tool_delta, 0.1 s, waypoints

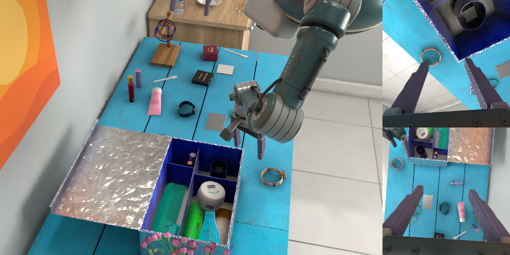R 18 600 1177, -9 91 -40, -98 -1 20, 80. L 190 896 955, 15 97 21, -79 -1 62, 65. Camera 1041, 2 65 76, 100 -4 0

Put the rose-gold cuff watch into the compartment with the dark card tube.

R501500501 L475480506503502511508
